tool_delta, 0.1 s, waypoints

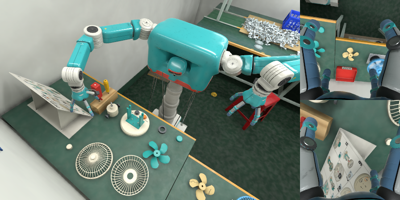R -304 700 512, 0 100 0, -78 0 -63, 126, tips 0 -73 123, 95 0 110, 0 72 123, -96 0 108. L 453 533 396, 0 100 1, 94 0 33, 124, tips 0 69 123, 69 0 124, 0 -69 124, -69 0 124. Base. Camera 901, 6 78 63, 100 -8 0

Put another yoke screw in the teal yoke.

R499501501500500501500t500501500i501500499m500500500r500500500 L500500500500499501501t500499500i500500500m500500500r500500500 B500501491
